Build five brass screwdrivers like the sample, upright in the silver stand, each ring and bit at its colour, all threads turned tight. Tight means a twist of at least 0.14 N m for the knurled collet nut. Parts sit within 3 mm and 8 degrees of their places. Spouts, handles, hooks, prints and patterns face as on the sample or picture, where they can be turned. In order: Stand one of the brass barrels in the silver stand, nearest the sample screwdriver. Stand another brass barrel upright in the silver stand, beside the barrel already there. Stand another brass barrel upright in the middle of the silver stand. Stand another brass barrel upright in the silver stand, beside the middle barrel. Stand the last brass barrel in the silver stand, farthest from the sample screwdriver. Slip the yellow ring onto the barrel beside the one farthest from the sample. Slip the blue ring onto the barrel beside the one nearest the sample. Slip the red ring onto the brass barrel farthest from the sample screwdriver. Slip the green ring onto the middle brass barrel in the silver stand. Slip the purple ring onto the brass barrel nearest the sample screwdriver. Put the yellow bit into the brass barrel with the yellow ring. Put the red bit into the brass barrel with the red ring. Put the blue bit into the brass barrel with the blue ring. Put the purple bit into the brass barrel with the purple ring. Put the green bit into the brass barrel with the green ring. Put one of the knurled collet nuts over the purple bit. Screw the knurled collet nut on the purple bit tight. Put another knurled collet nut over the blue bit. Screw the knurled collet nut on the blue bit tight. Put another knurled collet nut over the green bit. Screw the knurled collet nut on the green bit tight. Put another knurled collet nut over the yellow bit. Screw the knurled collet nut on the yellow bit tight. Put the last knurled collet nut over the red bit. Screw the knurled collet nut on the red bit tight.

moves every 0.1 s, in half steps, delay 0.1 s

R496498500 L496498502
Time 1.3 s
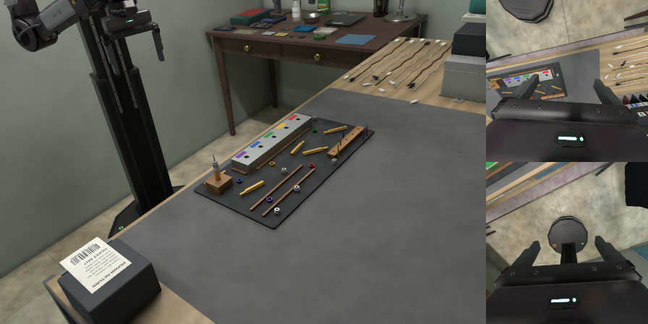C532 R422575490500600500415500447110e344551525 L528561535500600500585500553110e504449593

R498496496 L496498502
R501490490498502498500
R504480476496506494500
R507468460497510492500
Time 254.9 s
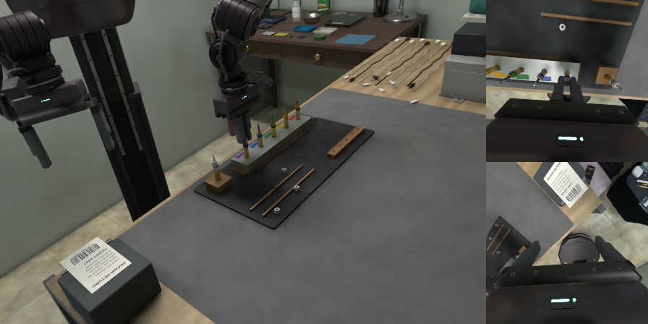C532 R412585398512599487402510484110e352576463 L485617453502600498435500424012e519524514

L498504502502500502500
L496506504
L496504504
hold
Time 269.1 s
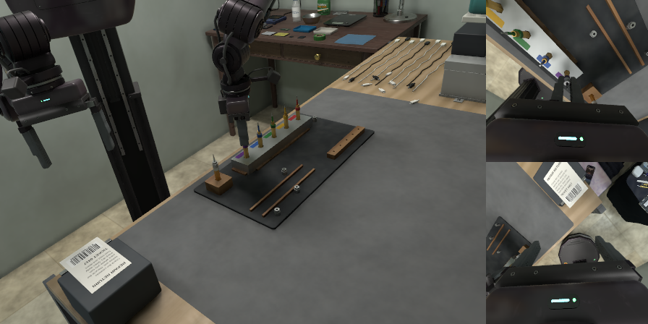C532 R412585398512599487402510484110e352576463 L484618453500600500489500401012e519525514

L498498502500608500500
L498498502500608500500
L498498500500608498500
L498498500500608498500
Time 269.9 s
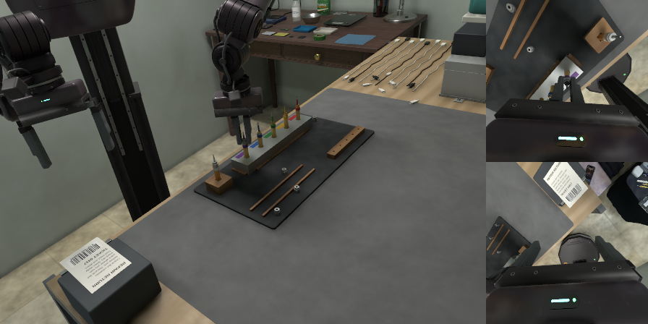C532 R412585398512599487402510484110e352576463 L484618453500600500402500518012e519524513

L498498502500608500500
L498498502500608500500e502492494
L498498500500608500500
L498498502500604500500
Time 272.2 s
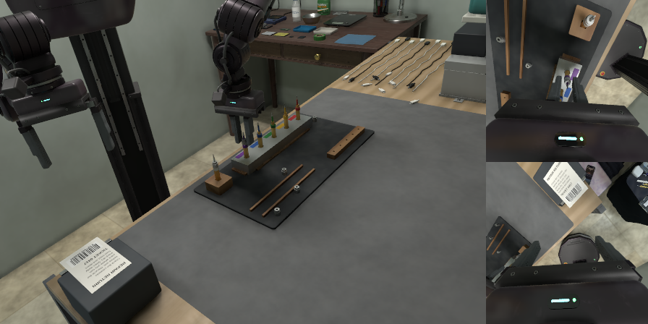C532 R412585398512599487402510484110e352576463 L485618453500600500407500538021e519523513

L496498502500392500500
L496498502500392498500
L498498502500392498500
L498498502500390500500
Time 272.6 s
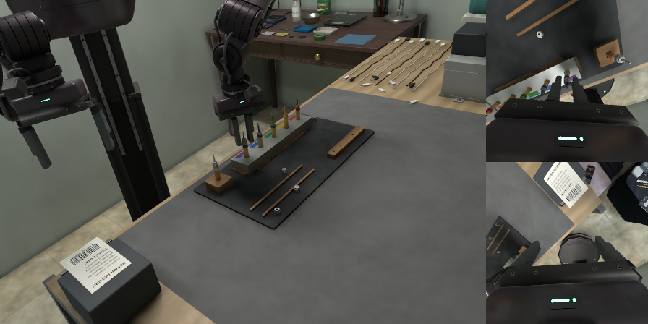C532 R412585398512599487402510484110e352576463 L484618453500600500409500458021e519524513

L498498500500392500500
L498498502500392500500
L498498500498392500500
L498500502500392500500
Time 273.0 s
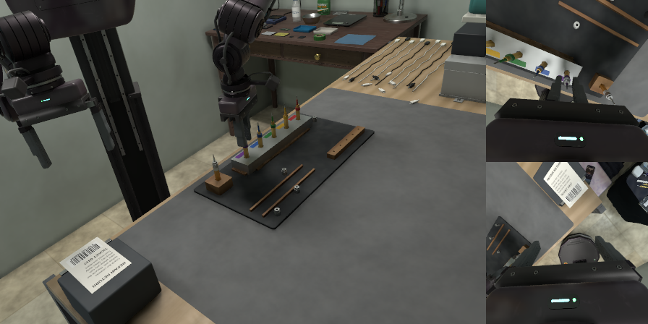C532 R412585398512599487402510484110e352576463 L485618453500600500470500405021e519526514

L498498502500392500500
L496498502500392500500e498502496
L498498500500392500500
L498498500500392500500
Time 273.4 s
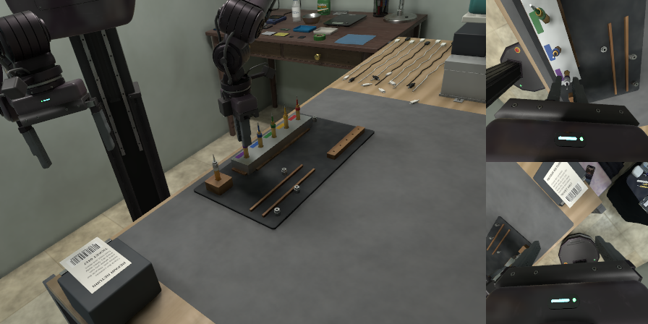C532 R412585398512599487402510484110e352576463 L484618453500600500550500413021e518526514

L498498502500392500500
L498498502500392500500
L498498502500392500500
L498500502500390500500
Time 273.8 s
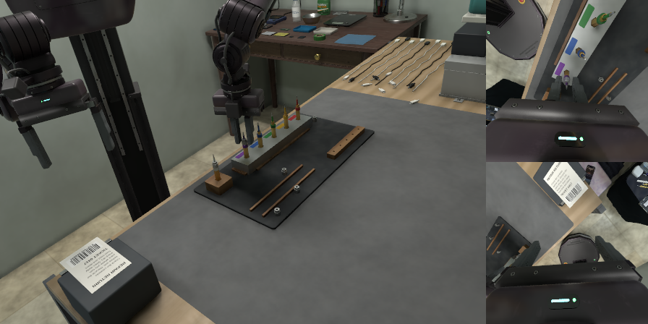C532 R412585398512599487402510484110e352576463 L485618453500600500598500478021e518527515

L498498502500394500489
L498498502500416500500
L496498502500440500500
L498498500500466500500
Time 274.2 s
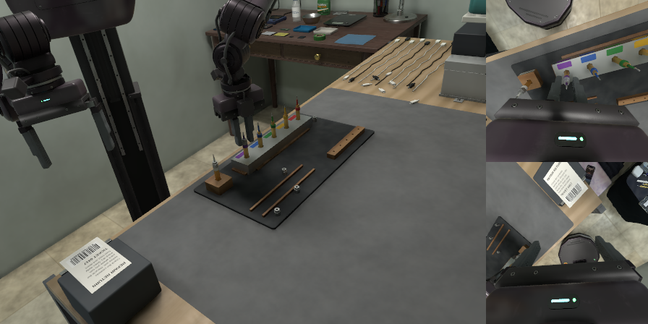C532 R412585398512599487402510484110e352576463 L485618453500600500586500551015e517529516

hold
hold
hold
hold
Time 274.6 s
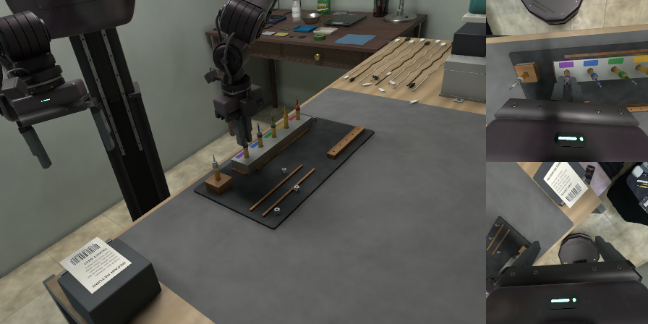C532 R412585398512599487402510484110e352576463 L485618453500600500577500564012e517529516

hold
L498498502500530500500
L498498502500564500500e503492492
L498498502500586498500
L498498502500598498500
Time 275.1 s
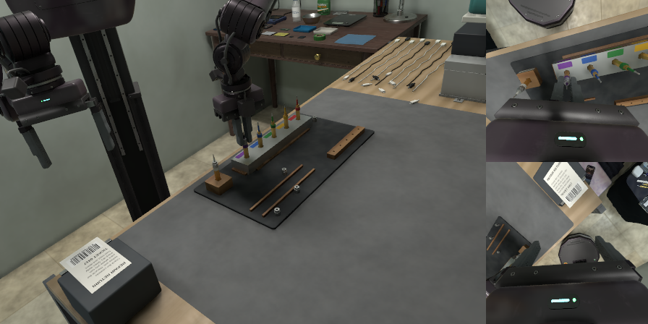C532 R412585398512599487402510484110e352576463 L485618453500600500590500544012e518528515

L498498502500602500500
L498498502500602500500
L498498502500588500500
L498498502500566500500
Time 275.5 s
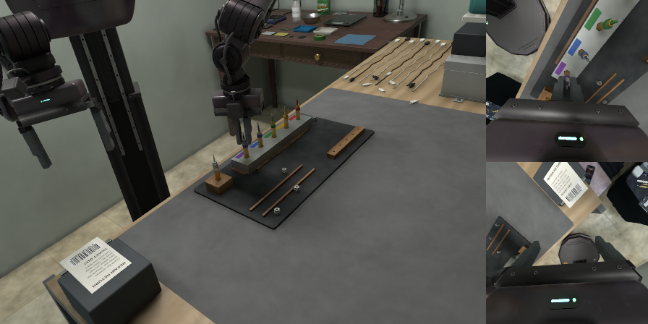C532 R412585398512599487402510484110e352576463 L484618453500600500595500469012e518527515

L498498502500536500500
L498498502500512500500
hold
hold
